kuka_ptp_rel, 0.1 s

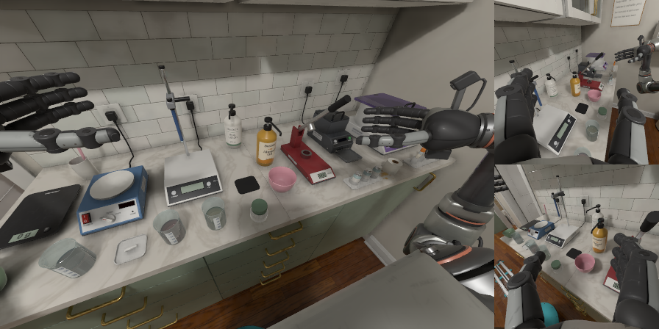R joints 11 46 61 128 -74 98 -95, 347 -399 318, 76 59 -28, 59 -80 -7, 109, tips 0 -61 148, 23 65 148, 0 65 148, -23 65 148. L joints 56 49 -14 130 -87 55 -90, 427 113 403, 44 -90 -7, -89 -43 -13, 126, tips 0 76 145, 23 -74 147, 0 -74 147, -23 -74 147. Torso joints 666. Camera 129 -28 504, 71 -25 -66, -34 -94 0

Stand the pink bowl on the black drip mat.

R: PTP_REL {A1 -1.55, A2 -2.03, A3 -1.22, A4 1.18, A5 -2.44, A6 0.27, A7 -1.66}
R: GRIP(121.8)
